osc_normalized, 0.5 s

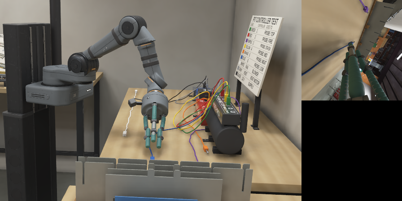R 636 -302 907, 27 -80 -53, 90 1 44, 28. Base. Camera 1033 -1457 1347, -33 92 -23, 94 34 3

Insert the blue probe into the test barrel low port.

[0.041, -0.152, -0.015, 0.005, 0.011, 0.033, 0.57, 0.000, 0.000, 0.000]
